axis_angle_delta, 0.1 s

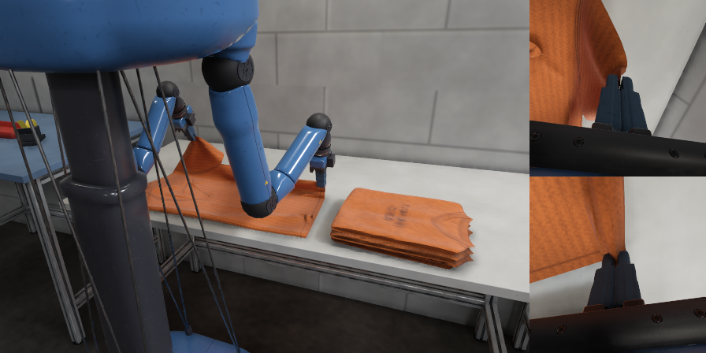R 479 -334 60, 23 0 -97, 97 1 23, 5. L 507 185 171, 51 0 -86, 86 1 51, 4. Base. Camera -680 -615 599, 85 36 -40, 38 -93 -3

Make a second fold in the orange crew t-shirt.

right position: -0.5 -0.1 0.1; rotation: 0.07 -1.00 0.00 2.2; gripper: 0.7
left position: -1.8 0.0 1.1; rotation: 0.09 -1.00 0.00 2.6; gripper: 0.6
base: 0.0 0.0 0.0
